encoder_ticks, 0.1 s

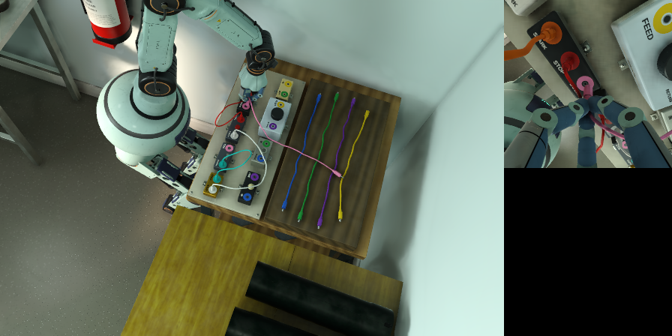R joints -22 -7 136 -8 46 87, 244 91 891, -7 -5 -100, 49 -87 1, 0, tips 0 -6 148, 8 3 149, -7 2 149. Torso joints 158. Base. Camera 436 -778 2196, -7 43 -90, 95 31 8
1803,1963,3590,1960,2575,3042,0,0,-6,148,8,3,149,-7,2,149,158,0,0,2048

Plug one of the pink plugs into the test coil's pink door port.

1804,1967,3591,1961,2574,3040,3,0,6,142,-9,-6,139,11,-6,139,158,0,0,2048
